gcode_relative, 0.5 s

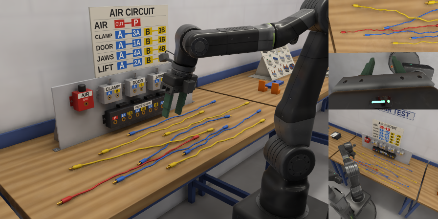R 307 270 231, 17 15 -97, 15 -98 -13, 50. Base. Camera -362 846 555, 73 -59 -34, -64 -77 -1

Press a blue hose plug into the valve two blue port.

G91 G1 X102.9 Y-87.8 Z15.1 A-1.9 B-14.2 C6.1 S50.3
